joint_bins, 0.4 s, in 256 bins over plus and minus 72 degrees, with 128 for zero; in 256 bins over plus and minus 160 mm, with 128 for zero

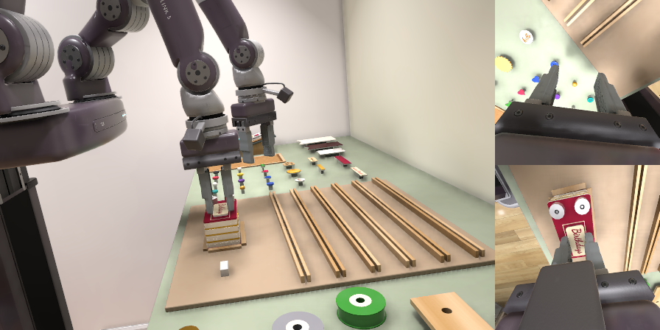R joints 2 8 62 95 1 14 -90, 348 -198 76, 0 0 -100, 100 -4 0, 25. L joints -23 55 -11 110 0 26 151, 446 30 104, 0 0 -100, -78 -62 0, 57. Torso joints 752. Base. Camera 369 -836 292, 5 97 -23, 99 -9 -12

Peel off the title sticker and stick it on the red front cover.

128 130 128 127 127 127 129 0 128 128 128 128 128 128 128 155 128 128 128 128
